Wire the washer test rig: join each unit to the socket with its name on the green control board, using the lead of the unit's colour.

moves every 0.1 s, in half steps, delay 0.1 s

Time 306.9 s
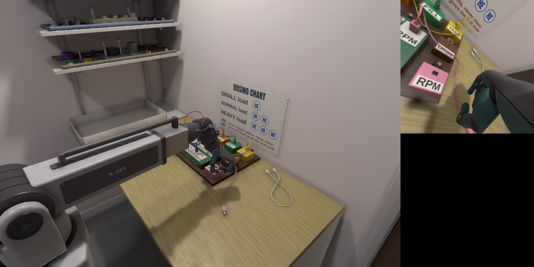C530 R520653427488595471595519523007t517529604i518567605m506536587r491531578l481533571e484597414

R503512451468508487500
R503512451468510487500
R502512453468510488500
R502512453468508488500
R505512452468508488500
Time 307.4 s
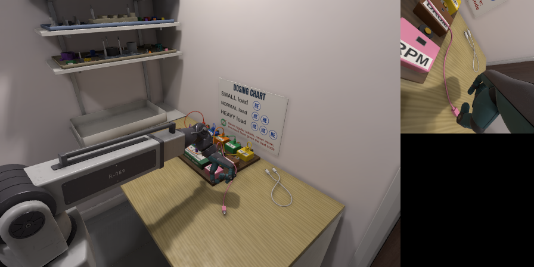C530 R521655414495584446599513510007t517529604i518567605m506536587r491531578l481533571e480605417

R505510452468510487500
R504512454468510487500
R504516458472508489500
R502522464476506490500
R501528476483504494500
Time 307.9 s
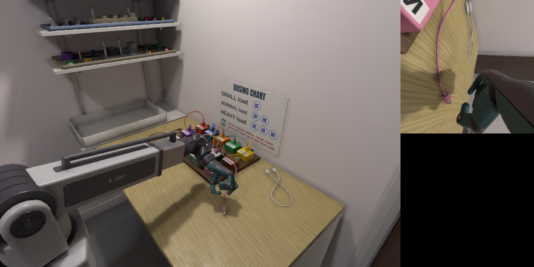C530 R521658401498566425600503500007t517529604i518567605m506536587r491531578l481533571e479615418

R503536486490502498500
R503532495
R502524498
R500512500500500500500
R502506500
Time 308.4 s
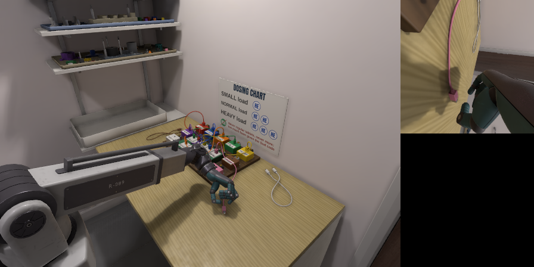C530 R521665397498560420600500497007t517529604i518567605m506536587r491531578l481533571e479625418

hold
hold
hold
R502506500
R502514500498500500500
R502522500
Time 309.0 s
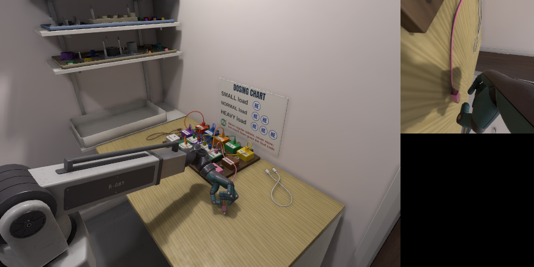C530 R521666397498560420600500497007t517529604i518567605m506536587r491531578l481533571e479626418

R503526503498500500500
R502526500
R502522500
R502514500
R502510500
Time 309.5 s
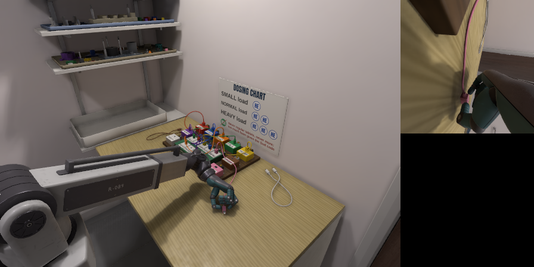C530 R521672397498559419600500497007t517529604i518567605m506536587r491531578l481533571e479631419

hold
hold
Rt500502500i500498500
Rt500505500i501495499
hold
Ri501495499
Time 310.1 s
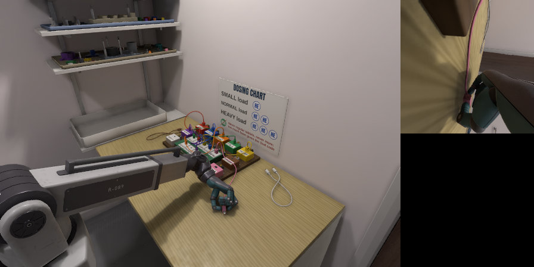C530 R522673397498559419600500497005t517531604i518565605m506536587r491531578l481533571e479632419

Ri500495499
Rt500501500i500495499
Rt500501498i500497498m500500499
Rt501510494i502490494m500499497r500499496l501499497
Rt503518489i504484488m500498496l502499496
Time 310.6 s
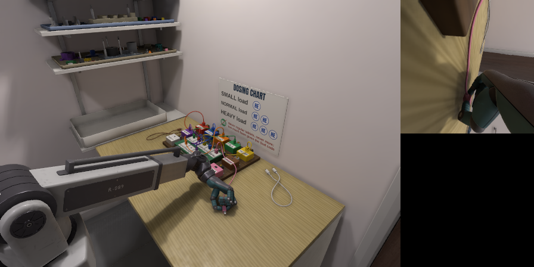C530 R522673397498559419600500497000t517533604i519559604m506536587r491531578l481533571e479632419

Rt503519488i504482487m500498496r500499496
Rt503521487i504481486m500498496r500499496l502500496
R502498500m500498496r500499496l502500496
R502492500t502521486i504481487m500499496r500499496
R502484500m500499496r500499496l501499496
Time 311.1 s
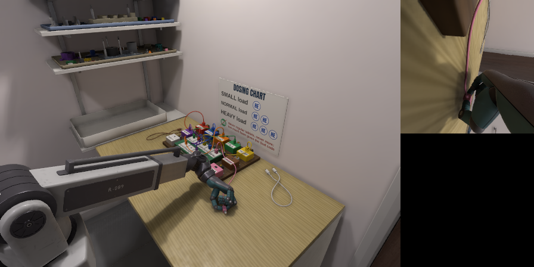C530 R522673397498559419600500497000t518535604i520558603m506533581r492530573l483532565e479632419

R502478500t503521485i504481486m500499496r500499496l501499496
R502470500m500499496r500499496
R502464500m500499496r500499496l501500497
R500468498m500499496r500500496
R500476498
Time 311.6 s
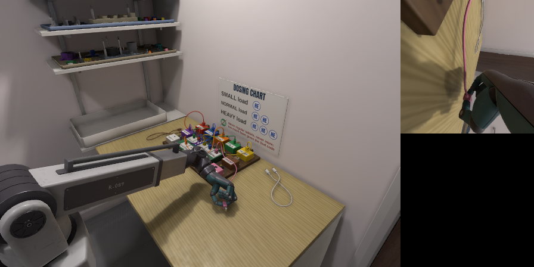C530 R522667397498559419600500498000t518536604i519558604m507532575r492528568l483530559e479627419

R502488500m500500497r500500497l500500499
hold
hold
Rm500501498r500501498
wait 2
R501498504503498503500t505528476i507475477
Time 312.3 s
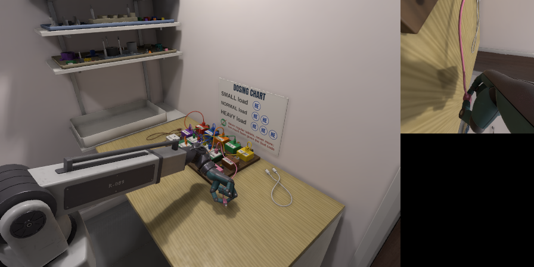C530 R522663397498559419600500497000t518536604i519558604m507532570r492529565l483531557e479624418

R500496508507498504500t505530472i507473473
R498492518515496507500t505531471r499500498
R498490528522494509500i508472472
R498486534528492511500
R498486536532490513500
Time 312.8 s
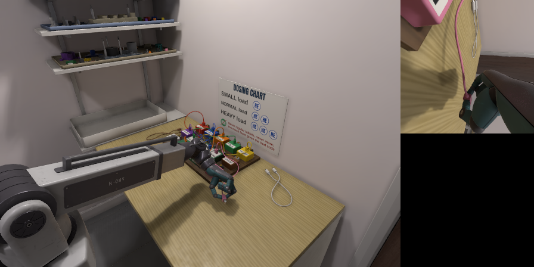C530 R521662402498568427600505502000t517536604i519559604m507532570r492529564l483531557e479619418

R498486536534490514500
R498486536534490514500
R498486536534492514500
R497486538534490514500
R498486536532490513500
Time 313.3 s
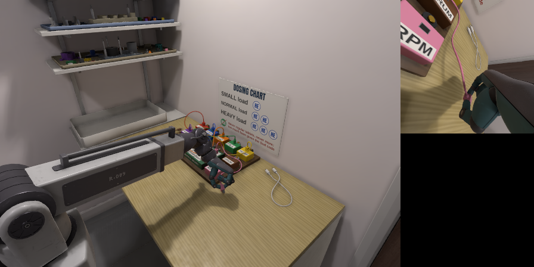C530 R520659413494586450598515513000t517536604i519559604m507532570r492529564l483531557e480607414

R498488536532490513500
R498488536534492514500
R498488536534492514500
R498488536534490514500
R498488536534490514500
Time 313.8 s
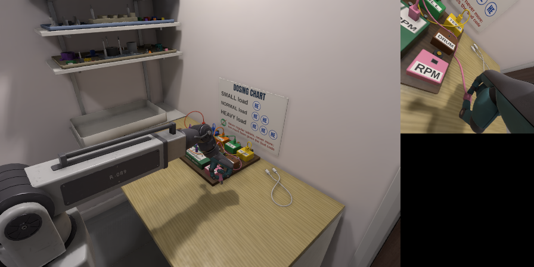C530 R519656424486596476594520527000t517536604i519559604m507532570r492529564l483531557e483600408

R498488536534490514500
R498490536534492514500
R498490536532492513500
R498490536531490515500
R498490536533490516500
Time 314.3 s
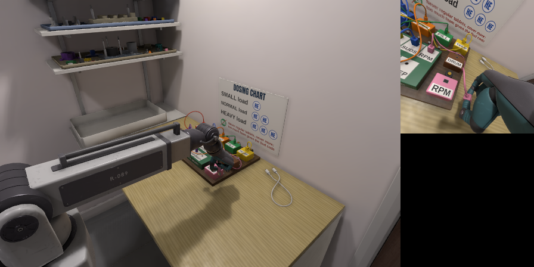C530 R517653435476597503589521541000t517536604i519559604m507532570r492529564l483531557e487597403

R500492537534490514500
R500492537534492514500
R497492538534490514500
R498492536534490514500
R498494536532492513500
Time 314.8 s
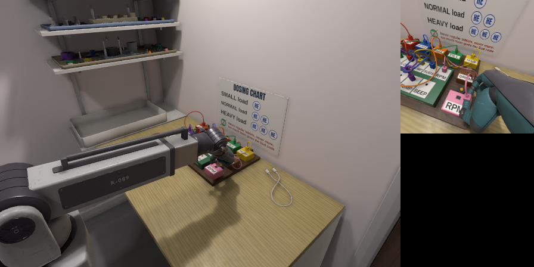C530 R516650445463589528582517555000t517536604i519559604m507532570r492529564l483531557e493599399

R499500531528494513500
R501508523521494509500t506531470i508472473
R501518515513496507500
R501526506
R500524502
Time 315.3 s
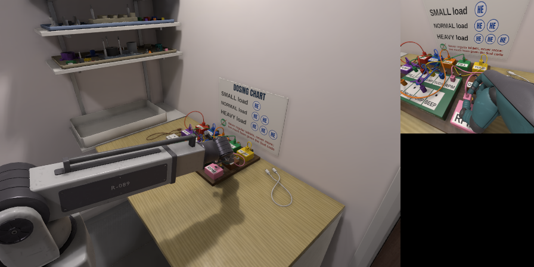C530 R516651452454579542578512562000t517536604i519559604m507532570r492529564l483531557e498606398

R500516500
R500510500
hold
hold
R502500500
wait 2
R502502500
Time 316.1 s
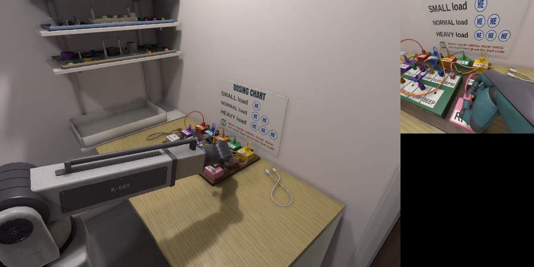C530 R515654452454578542578512562000t517536604i519559604m507532570r492529564l483531557e498609398

R500506498
R500510498
R500510498500502502500
R502512500
R502512500
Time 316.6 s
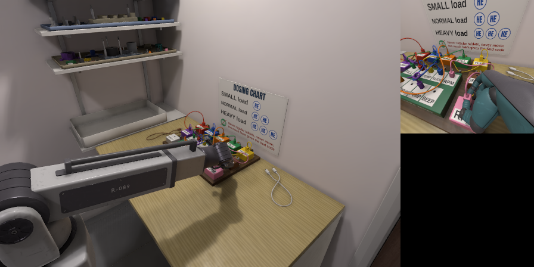C530 R515656452454578542578513561000t517536604i519559604m507532570r492529564l483531557e498611398

R502510500
R502508498
R502508498
R502508498
hold
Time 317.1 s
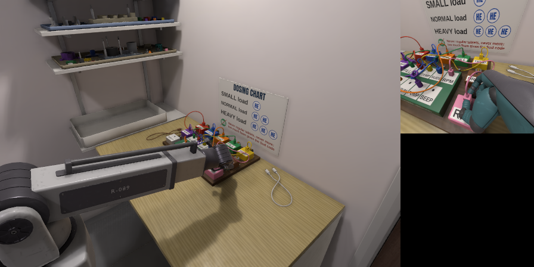C530 R515658452454578542578513561000t518536604i519559603m507532570r492529564l483531557e498613398

hold
hold
R502510498t505531470i507472475
R502514498
R502518498
R500520498
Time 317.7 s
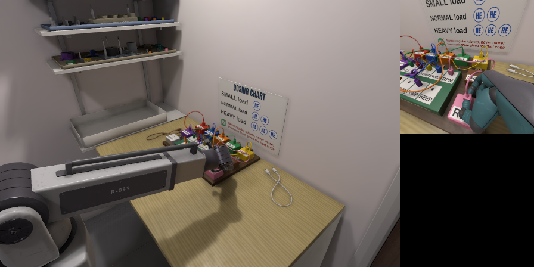C530 R515659452454578542578513561000t518536604i519559603m507532570r492529564l483531557e499614398

R500524500
R502522500
Rt504531473i507472472
R502514500
R502508500
R502504500
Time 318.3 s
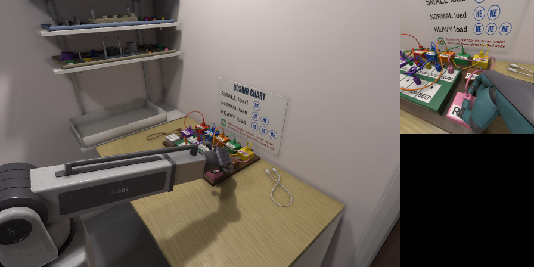C530 R515661452454578542578513561000t519537603i520559602m507532570r492529564l483531557e499615398

hold
R502504500
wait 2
Rt502517489i503482489r500500499
R504504501t501500500i500499500r500500499l500500499
Rt500499500i500501500r499500500l499500500
Rr499500500l500500501
R502504500t500499499i500501500r500500501l501500501
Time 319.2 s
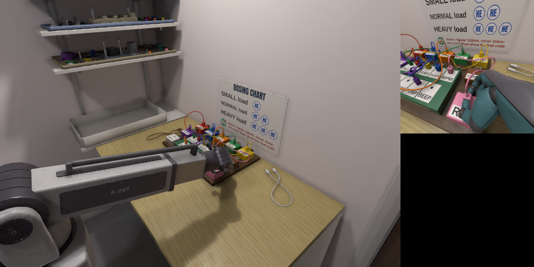C530 R515661452454578542578513561000t519536604i519561603m507532570r492529564l482530556e499615398

Ri500501500r501500500l501500500
Rt499495500i499505501m500500501r501500500l501500501
Rt498492501i498506501m500501508r500500504l500500502
Rt498492502i498505502m500502509r499502509l500501509
Rt499497500i499501501m500502509r499502509l500500507
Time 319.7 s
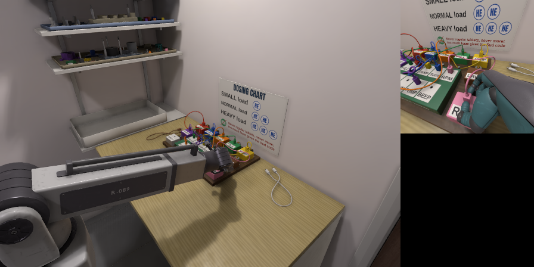C530 R515661452454578542578513561005t518530604i518566604m507533573r492529567l482530558e498615398

R502498498i500499501m500500507r499502508l500501509
R505496495t500502499m500501506r500501503
R510492490m500502507r500501503
R514484483r500501502l500501502
R516474477l500501502
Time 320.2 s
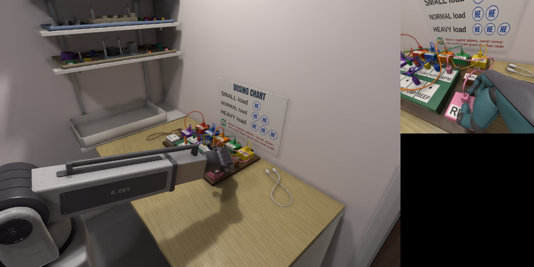C530 R517660450454578542578513561007t517529604i518566605m507535585r492531576l482531568e499614397

R511462470r500500501l500501502
R505454468l500501502
R501448467
R500456473
R498466481
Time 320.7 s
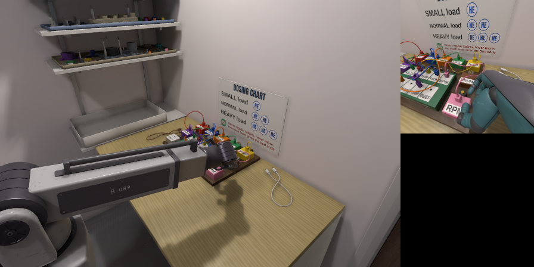C530 R518649442454578542578513561007t517529604i518566605m507536586r491532578l482532570e500606390

R500482490
hold
R502500500
hold
hold
R514504503500502498500
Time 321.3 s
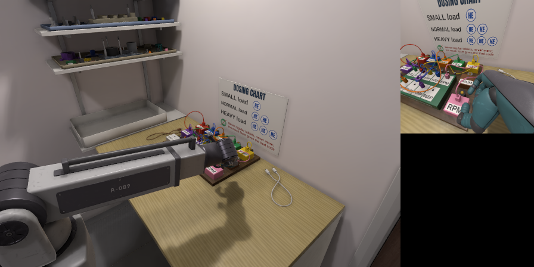C530 R518645440454578542578513561007t517529604i518566605m507536586r491532578l482532570e499602388

R530508505498506498500
R554514508497510495500
R575518511495514493500
R589522514496516491500
R593522513494518490500
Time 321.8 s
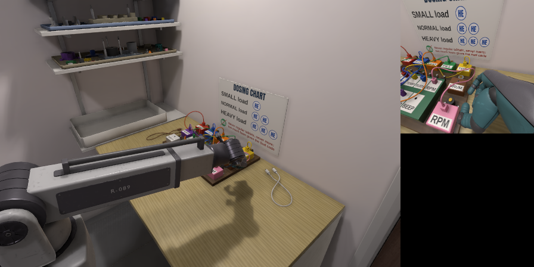C530 R530648442461581544583511554007t517529604i518566605m507536586r491532578l482532570e506604390

R593524513494518490500
R593522515494518488500
R593524515494518488500
R595524516494520488500
R595524514494520490500
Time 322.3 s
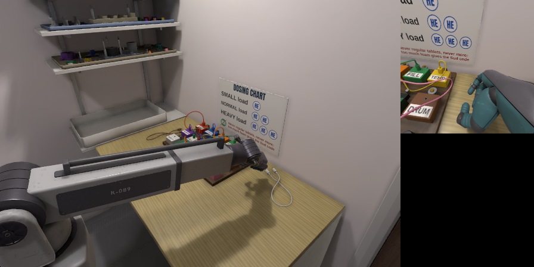C530 R555654445475586545591506540007t517529604i518566605m507536586r491532578l482532570e521608397

R593524515494518490500
R585526513496516491500
R572528510496514491500
R550534507497510493500
R530540505499506496500
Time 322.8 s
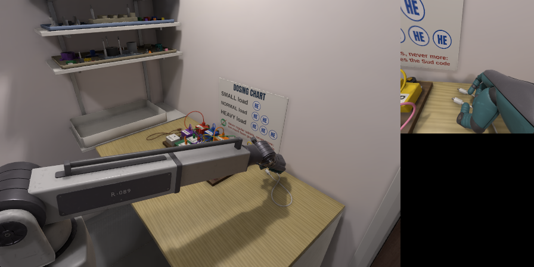C530 R577661448487589544596501527007t517529604i518566605m507536586r491532578l482532570e535614404

R512534501498504498500
R504524501
R500512500
hold
hold
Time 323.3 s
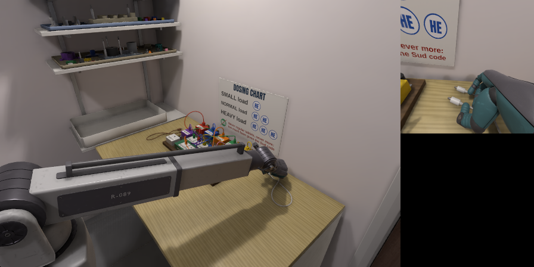C530 R580668449489590543597500525007t517529604i518566605m507536586r491532578l482532570e538620405

hold
R496506507
R494512517
R490518524
R487524528
R491526521
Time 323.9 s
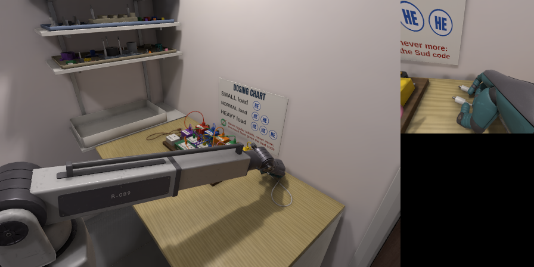C530 R578671452489590543597500525007t517529604i518566605m507536586r491532578l482532570e537622408

R498524510
R500518502
R500514500t500502500i500498500
R504508501t501502499i501497499
R506506501t501510496i501491496m500499497r500499497l501499498
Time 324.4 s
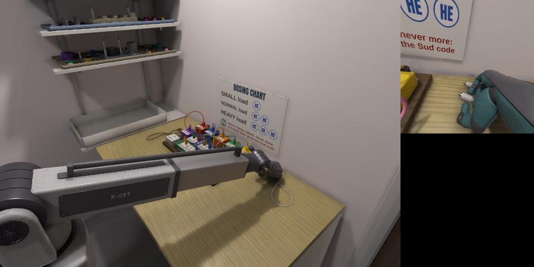C530 R577675454489590543597499525006t517530604i518565605m507536586r491532578l482532570e536626410

Rt502517492i503484491m500498496r500499496l501499496
Rt502521489i504481487m500498496r500499496l502499496
Rt502517492i503485491m500498496r500499496l502500496
Rt502518490i503485491m500498496r500499496l502500496
Rt502520488i503485491m500499496r500499496l501499496
